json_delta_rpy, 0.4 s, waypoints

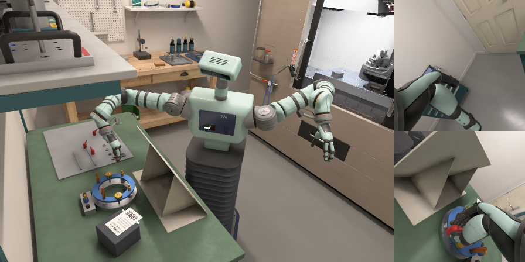R 390 -413 135, -2 0 -100, 58 82 -1, 12, tips 13 27 104, 20 52 105, 5 52 105. L 330 448 304, 0 0 -100, -91 -42 0, 81, tips 13 10 103, 18 -89 104, 3 -90 105. Base. Camera 1303 157 882, -85 -18 -50, -24 97 5

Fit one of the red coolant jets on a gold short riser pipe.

{"right": {"position": {"x": 37.2, "y": 37.8, "z": -5.6}, "rotation": {"roll": 0.2, "pitch": -0.9, "yaw": 5.7}, "grip": 0.00, "thumb": {"thumb_x": 0.9, "thumb_y": 11.9, "thumb_z": -3.5}, "index": {"index_x": -1.0, "index_y": -5.9, "index_z": -1.9}, "middle": {"middle_x": -0.7, "middle_y": -6.3, "middle_z": -2.5}}, "left": {"position": {"x": -0.2, "y": 0.5, "z": 0.0}, "rotation": {"roll": -0.1, "pitch": 0.0, "yaw": 0.0}}}
